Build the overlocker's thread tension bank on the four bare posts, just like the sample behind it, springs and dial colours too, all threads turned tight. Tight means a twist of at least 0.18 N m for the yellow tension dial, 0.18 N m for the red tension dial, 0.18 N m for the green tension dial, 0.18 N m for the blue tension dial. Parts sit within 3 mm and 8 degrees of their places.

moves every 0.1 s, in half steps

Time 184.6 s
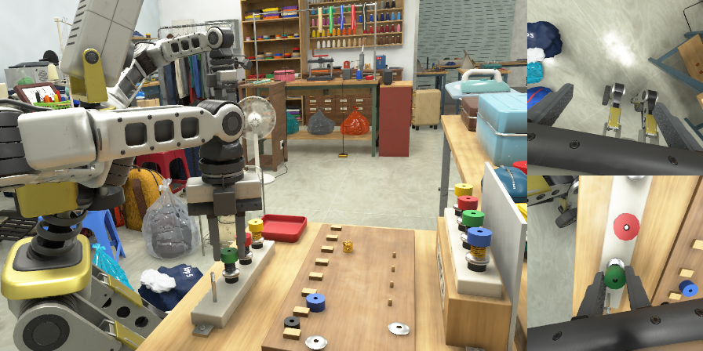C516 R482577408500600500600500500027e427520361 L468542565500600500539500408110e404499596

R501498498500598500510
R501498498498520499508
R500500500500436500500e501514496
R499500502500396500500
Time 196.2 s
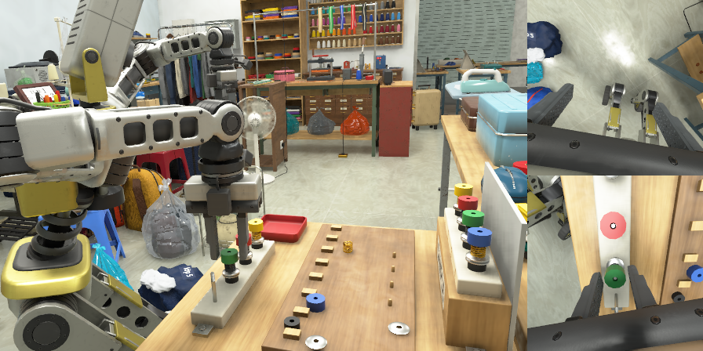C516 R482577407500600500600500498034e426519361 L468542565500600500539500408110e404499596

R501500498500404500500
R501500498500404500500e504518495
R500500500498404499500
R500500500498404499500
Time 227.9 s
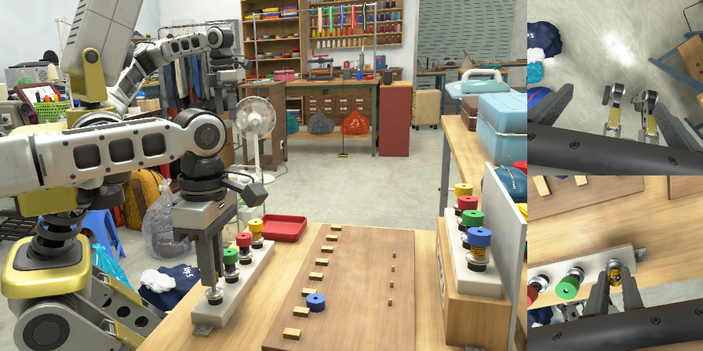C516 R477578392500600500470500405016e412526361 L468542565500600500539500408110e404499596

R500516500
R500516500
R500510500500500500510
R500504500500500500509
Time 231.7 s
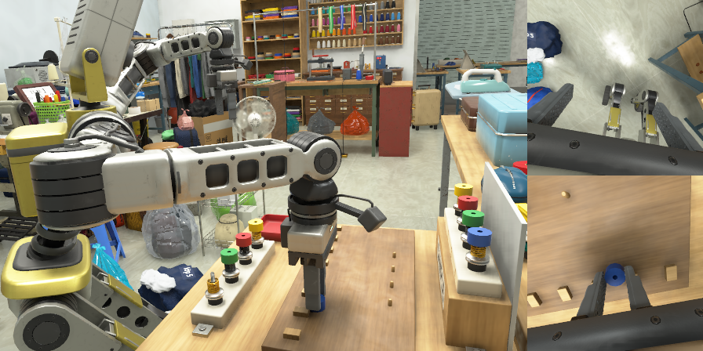C516 R514588390500600500470500405027e448531362 L468542565500600500539500408110e404499596

R498480499
R497460500500498500500
R484436500500494500500e490504497
R465420502500488500500
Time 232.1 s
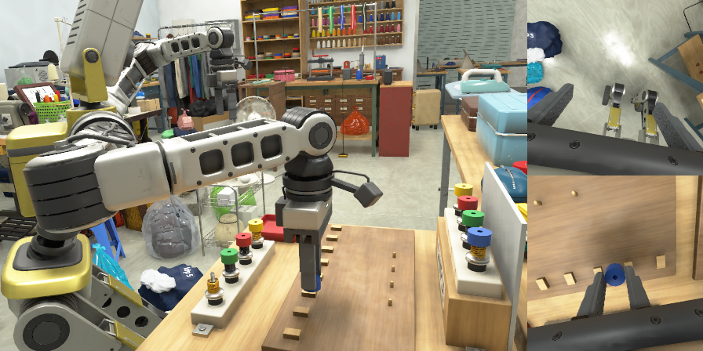C516 R512577390500600500473500404027e447531361 L468542565500600500539500408110e404499596

R438430502500484500500
R414454503499480502500
R400478504500478500500
R395494506502478501500
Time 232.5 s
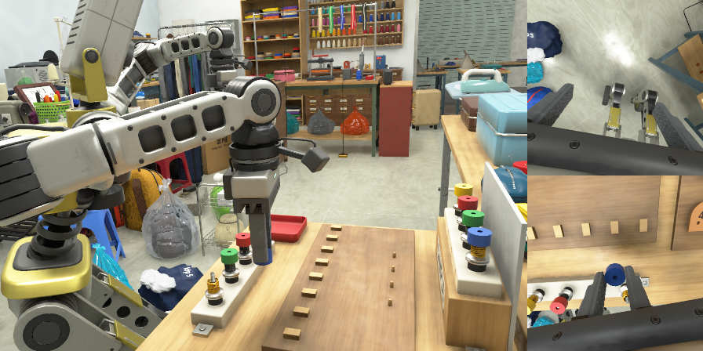C516 R493568391501600500488500401027e432528359 L468542565500600500539500408110e404499596

R405502506502482501500e408496503
R422508505500488503500e422504505
R445512503500494503500e445506506
R467512501502496501500
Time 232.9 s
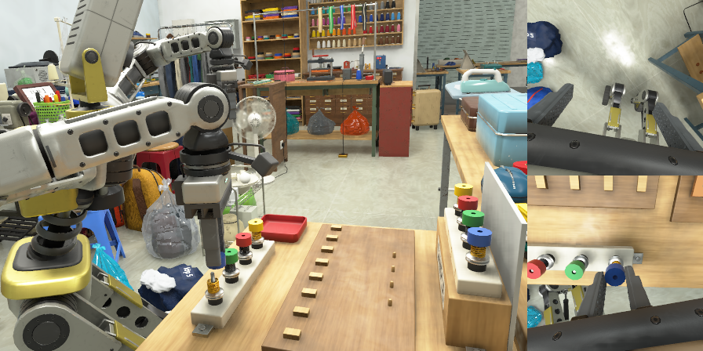C516 R478570392500600500496500400027e415528360 L468542565500600500539500408110e404499596

R486512501
R496510499500500500500
R500506500
hold
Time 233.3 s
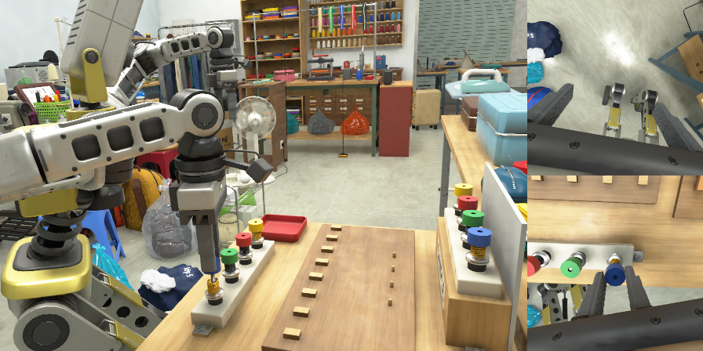C516 R477571392500600500496500400027e413528361 L468542565500600500539500408110e404499596

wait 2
R500502500
R500506500
R500508500
R500508500
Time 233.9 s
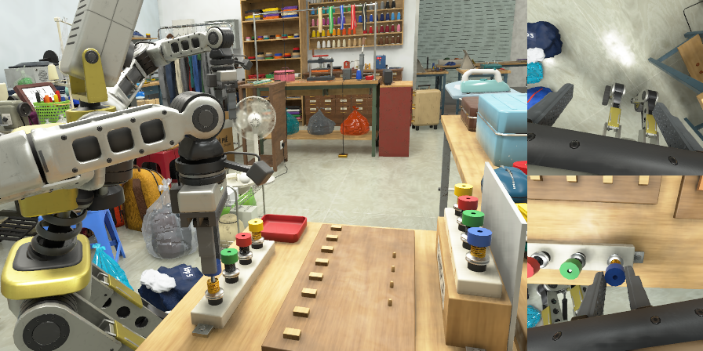C516 R477572392500600500496500400027e413528361 L468542565500600500539500408110e404499596

R500510500
R500510500
R500508500
R500506500
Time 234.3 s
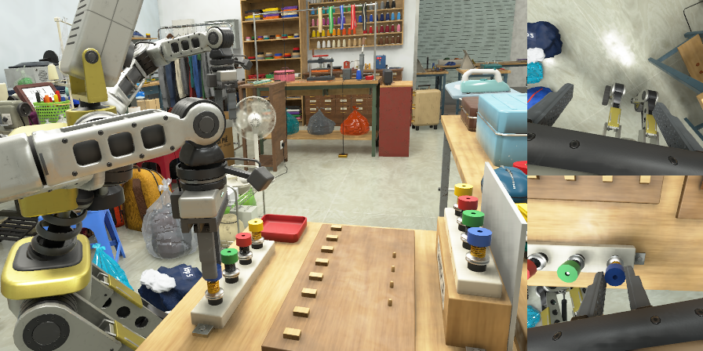C516 R477574392500600500496500400027e412528361 L468542565500600500539500408110e404499596

hold
hold
R500502500500546500500
R500502500500592500500
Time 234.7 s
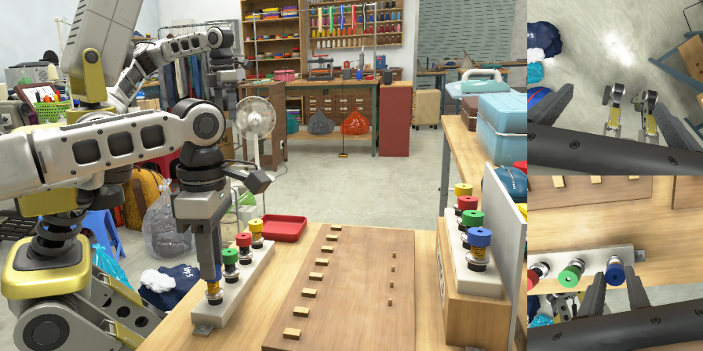C516 R477575392500600500484500401027e412527361 L468542565500600500539500408110e404499596

R500502500500610500500e499484504
R500502500500612500500
R500502500500612500500
R500502500500612500500
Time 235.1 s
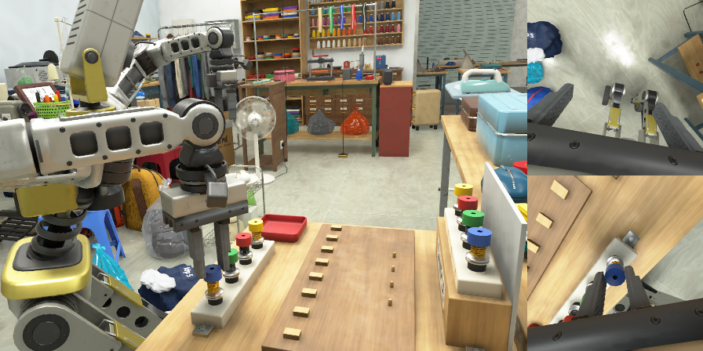C516 R477575392500600500411500454027e411523362 L468542565500600500539500408110e404499596

R500502500500612500500e498480506
R500502500500612500500
R500502500500612500500
R500502500500612500500
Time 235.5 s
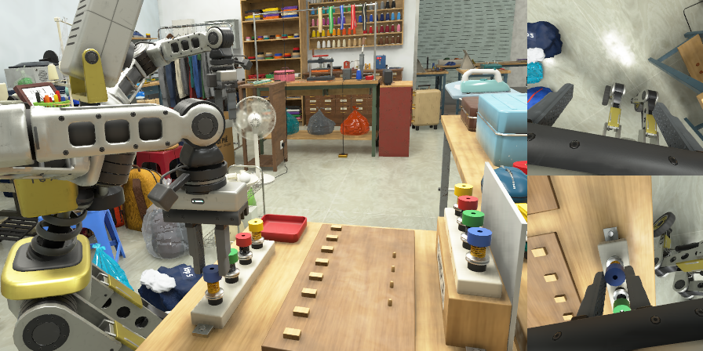C516 R477575392500600500406500534027e411518364 L468542565500600500539500408110e404499596

R500502500500612500500e499478507
R500502500500612500500
R501502498500612500500
R501502498500612500500
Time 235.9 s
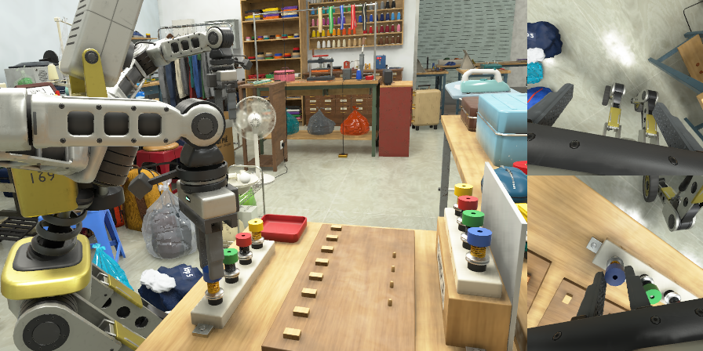C516 R477575392500600500461500592027e411512366 L468542565500600500539500408110e404499596

R501502498500612500500
R501502498500612500500e497490503
R501502498500612500500e498502499
R501502498500610500500e499494502
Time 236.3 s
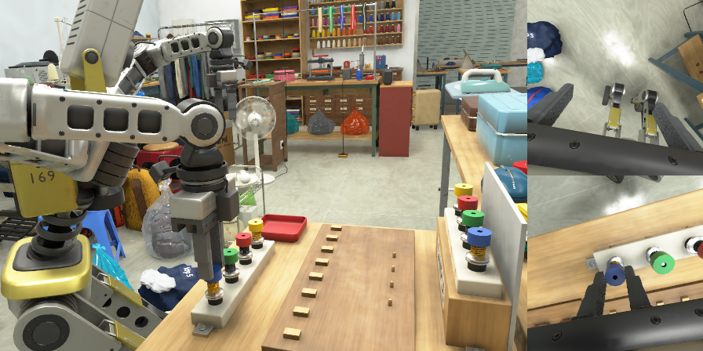C516 R477575392500600500542500591027e410509367 L468542565500600500539500408110e404499596

R501502498500612500500e500500500
R501502498500612500500
R501500498500610500500e498502499
R501500498498610499500e498502499
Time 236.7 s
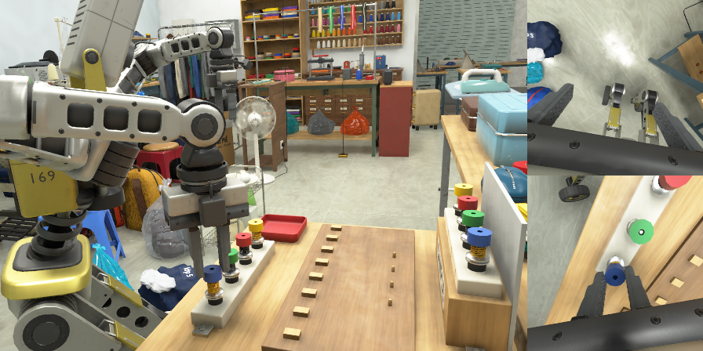C516 R477575392500600500595500530027e410508368 L468542565500600500539500408110e404499596

R501500498498610499500e498508496
R501500498500612500500e500498500
R501500498500612500500
R501500498500596500510
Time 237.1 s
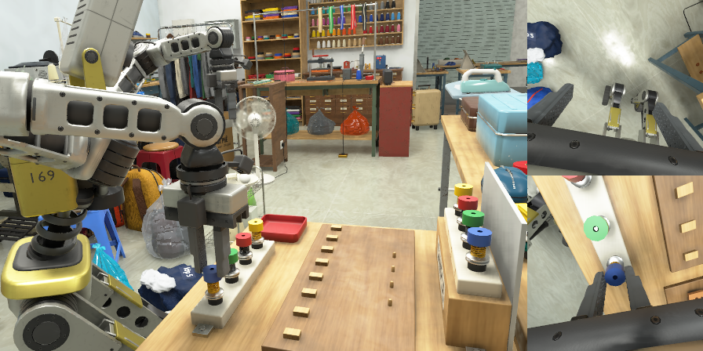C516 R477575392500600500591500459027e411506368 L468542565500600500539500408110e404499596

R501500498500518500508e499498502
R501500498500436500500
R500502500500396500500
R499500502498388499500e499532486
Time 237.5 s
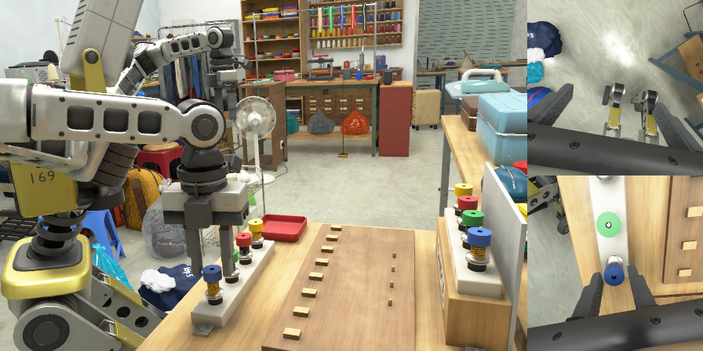C516 R477575392500600500599500484035e410509367 L468542565500600500539500408110e404499596

R499500502498388499500
R500500500500388500500
R500500500500388500500e503530490
R500500500500388500500
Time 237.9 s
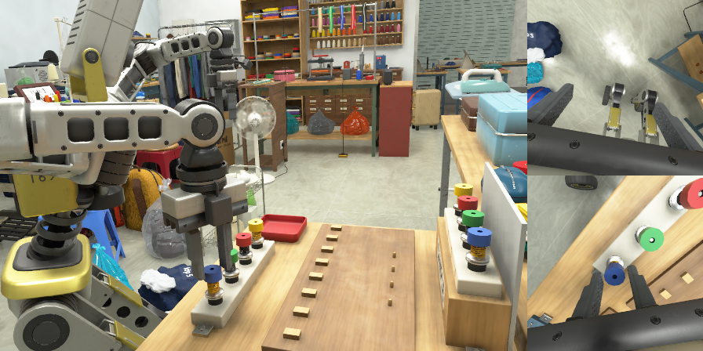C516 R477575392500600500578500562035e410515365 L468542565500600500539500408110e404499596

R500502500500388500500
R500500500500388500500e506526492
R500500500500388500500
R500500500500388500500
